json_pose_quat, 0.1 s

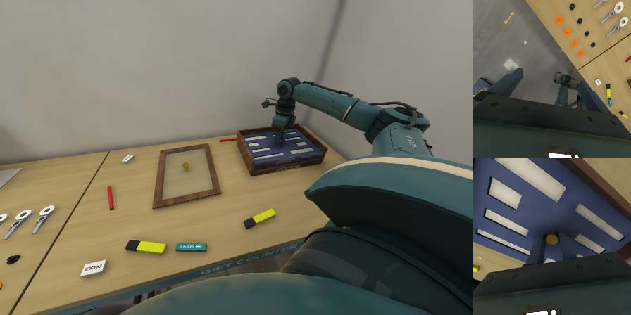R 424 -535 71, 0 0 -100, 35 -93 0, 28. L 425 445 287, 0 0 -100, 22 -98 0, 110. Base. Head -38 39. Camera 96 -53 436, 61 -48 -64, -62 -78 0
{"right": {"position": [0.424, -0.535, 0.071], "rotation": [0.002, 0.984, 0.180, -0.001], "gripper": 0.028}, "left": {"position": [0.425, 0.445, 0.287], "rotation": [0.001, -0.994, -0.109, 0.002], "gripper": 0.110}, "base": [0.000, 0.000, 0.000], "head": [-0.668, 0.689]}

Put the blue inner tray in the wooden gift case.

{"right": {"rotation": [0.003, 0.984, 0.180, 0.001], "gripper": 0.036}, "left": {"position": [0.425, 0.445, 0.286], "rotation": [0.001, -0.994, -0.108, 0.002]}, "head": [-0.670, 0.689]}
